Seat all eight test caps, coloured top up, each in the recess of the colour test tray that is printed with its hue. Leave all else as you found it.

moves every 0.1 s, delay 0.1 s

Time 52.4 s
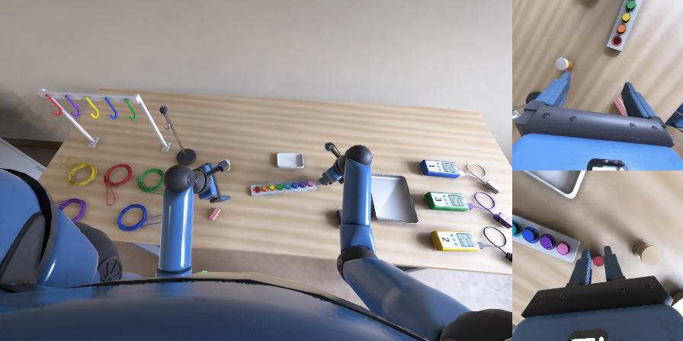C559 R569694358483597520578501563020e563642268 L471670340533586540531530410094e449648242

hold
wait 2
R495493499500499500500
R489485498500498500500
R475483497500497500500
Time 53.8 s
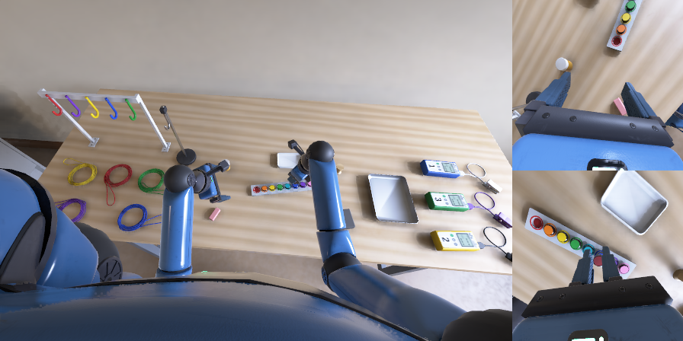C559 R531685353482597518570500572020e551644265 L471670340533586540531530410094e449648242

R454501494500496501500
R455503494500495501500
R456504494500496500500
R461506495500497500500
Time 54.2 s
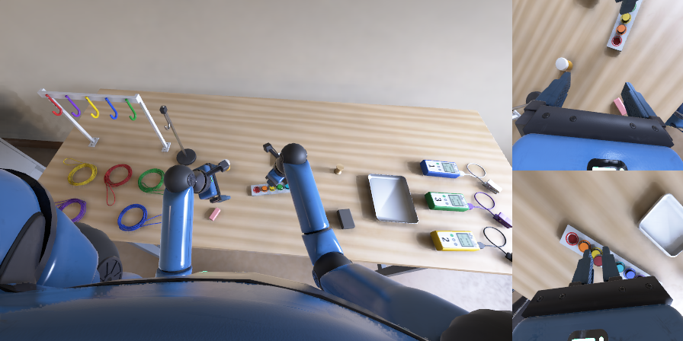C559 R511686350481597517565500576020e545643266 L471670340533586540531530410094e449648242

R467508496500497501500
R479508497500497501500
R490507498
R496505499
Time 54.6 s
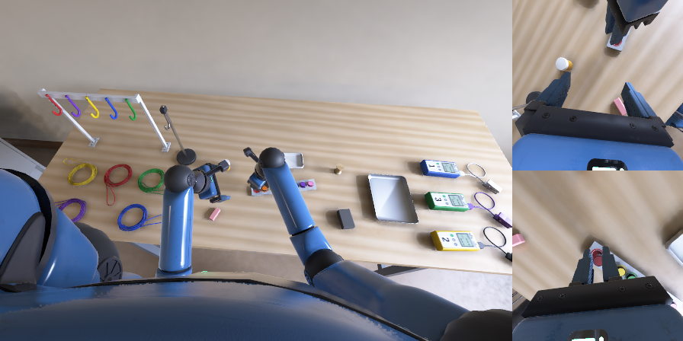C559 R499689349480597516562500579020e542642266 L471670340533586540531530410094e449648242

hold
R500501500
hold
hold
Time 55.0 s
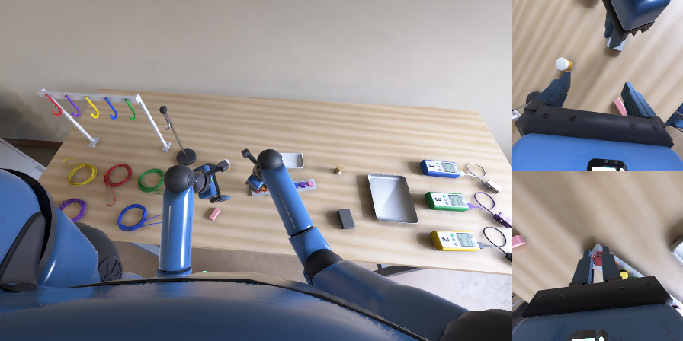C559 R498690349480597516562500579020e542642266 L471670340533586540531530410094e449648242

hold
R501502500
R501505500
R500507500
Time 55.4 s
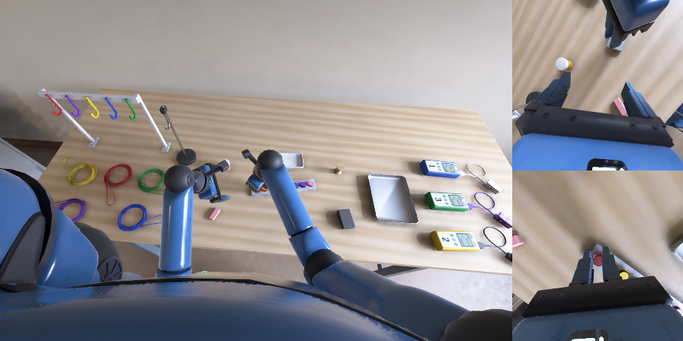C559 R499692349480597516562500579020e542642266 L471670340533586540531530410094e449648242

R500508500
R500505500
hold
hold
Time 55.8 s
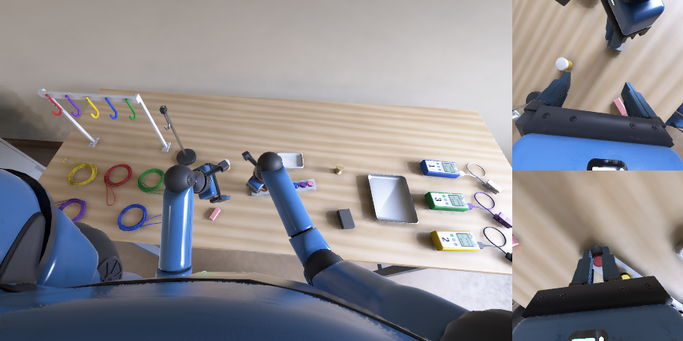C559 R498694349480597516562500579020e542642266 L471670340533586540531530410094e449648242

R500501500500500500518
hold
hold
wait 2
R500499500
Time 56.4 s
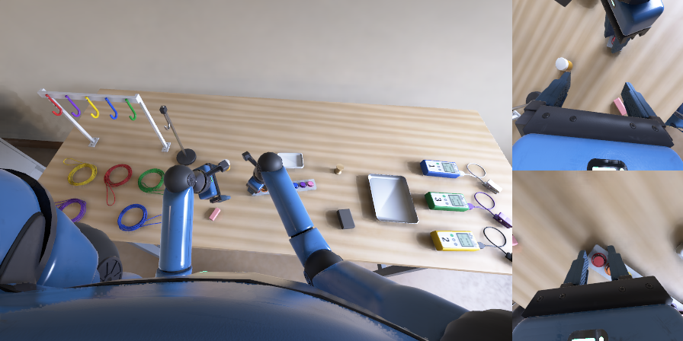C559 R499694349480597516562500579038e542642266 L471670340533586540531530410094e449648242

R501494498
R503484495
R509477487500500500540
R517472475500500500540
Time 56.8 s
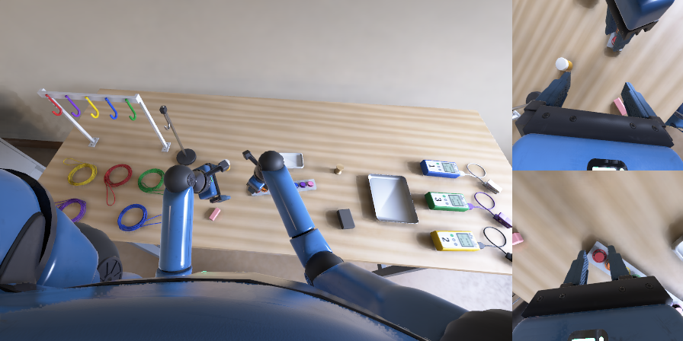C559 R500688346479597516562500579038e543643263 L471670340533586540531530410094e449648242

R523473466500500500540
R525476463500500500540
R526479461499500500540
R527482460499500499527
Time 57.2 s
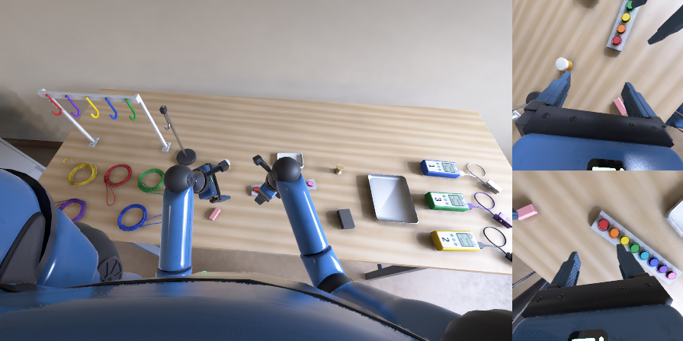C559 R511677330479596516562500579078e549647250 L471670340533586540531530410094e449648242

R526485462
R523487466
R518490474
R512494483
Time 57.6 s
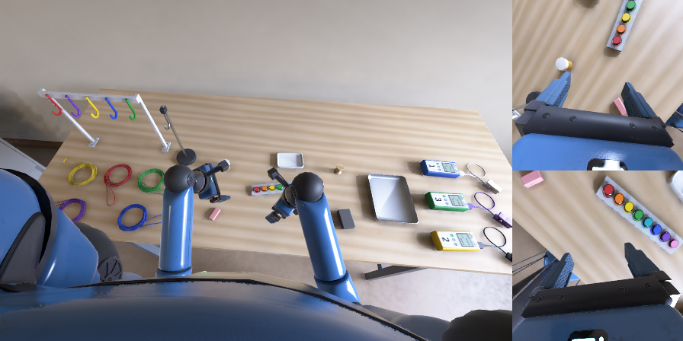C559 R521671316480597516562500579094e554649238 L471670340533586540531530410094e449648242

R506497491
hold
hold
R500500500
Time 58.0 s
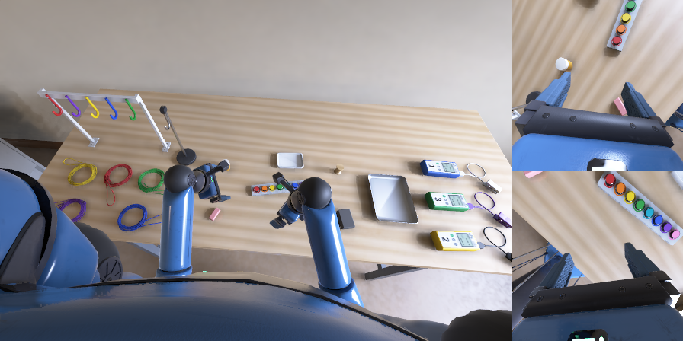C559 R522670314480597516562500579094e555649236 L471670340533586540531530410094e449648242

hold
hold
hold
hold
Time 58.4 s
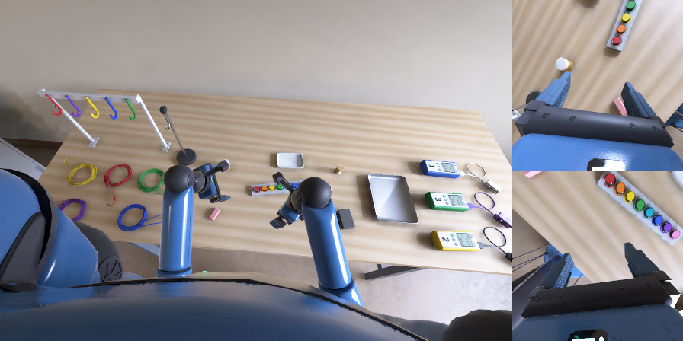C559 R522670314480597516562500579094e555649236 L471670340533586540531530410094e449648242

hold
hold
hold
hold
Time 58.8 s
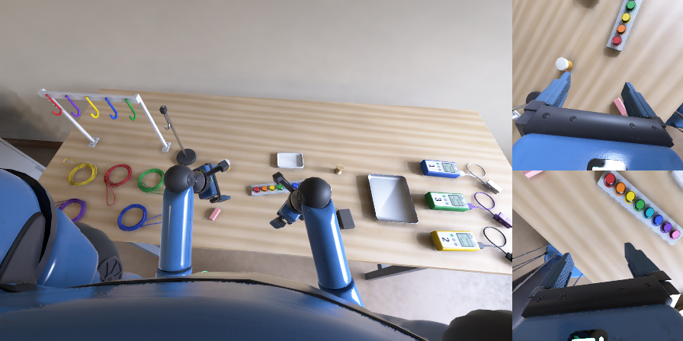C559 R522670313480597516562500579094e555649236 L471670340533586540531530410094e449648242

done
